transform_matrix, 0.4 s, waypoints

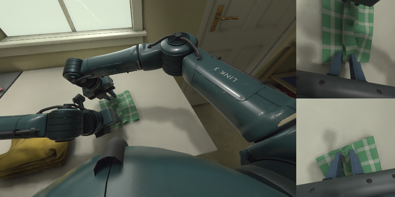R 499 64 830, 27 -28 -92, 7 -95 31, 20. L 360 51 834, 45 -35 -82, 0 -92 39, 20. Base. Head -14 48. Camera 105 -19 1225, 64 -16 -75, -24 -97 0
right matrix: 0.960 0.067 0.273 0.499 0.147 -0.947 -0.285 0.064 0.239 0.313 -0.919 0.830; gripper: 0.020
left matrix: 0.892 -0.003 0.452 0.360 0.176 -0.919 -0.352 0.051 0.417 0.394 -0.819 0.834; gripper: 0.020
base: 0.000 0.000 0.000
head: -0.241 0.846

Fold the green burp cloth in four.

right matrix: 0.981 0.096 0.167 0.498 0.116 -0.987 -0.113 0.055 0.154 0.130 -0.979 0.846
left matrix: 0.900 0.052 0.433 0.362 0.121 -0.984 -0.132 0.041 0.419 0.172 -0.892 0.849
